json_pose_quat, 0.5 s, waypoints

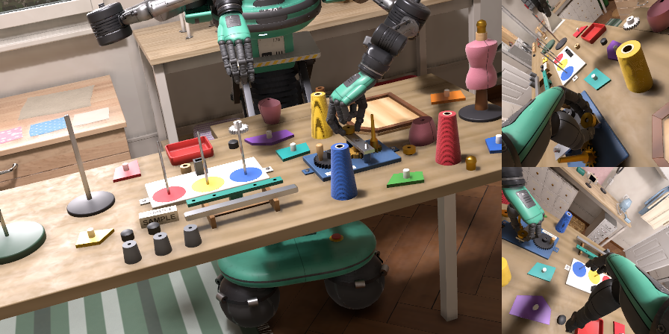R 452 -95 205, 1 -1 -100, 100 0 1, 96, tips 15 -12 123, 21 106 124, 4 106 125, -13 107 122, -28 104 102. L 571 115 62, 0 1 -100, -1 100 1, 20, tips 14 -30 124, 24 -65 125, 6 -65 125, -9 -40 60, -21 -40 54. Camera 2001 -186 671, -91 4 -42, 11 98 -14
{"right": {"position": [0.452, -0.095, 0.205], "rotation": [0.006, 0.708, 0.706, 0.002], "gripper": 0.096, "thumb": [0.015, -0.012, 0.123], "index": [0.021, 0.106, 0.124], "middle": [0.004, 0.106, 0.125], "ring": [-0.013, 0.107, 0.122], "little": [-0.028, 0.104, 0.102]}, "left": {"position": [0.571, 0.115, 0.062], "rotation": [0.001, -0.007, 1.000, 0.004], "gripper": 0.020, "thumb": [0.014, -0.030, 0.124], "index": [0.024, -0.065, 0.125], "middle": [0.006, -0.065, 0.125], "ring": [-0.009, -0.040, 0.060], "little": [-0.021, -0.040, 0.054]}}

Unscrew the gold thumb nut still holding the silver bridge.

{"left": {"position": [0.570, 0.114, 0.064], "rotation": [-0.001, -0.521, 0.854, 0.001], "gripper": 0.007, "thumb": [0.018, -0.042, 0.120], "index": [0.023, -0.057, 0.123], "middle": [0.006, -0.059, 0.123], "ring": [-0.010, -0.041, 0.057], "little": [-0.021, -0.041, 0.052]}}
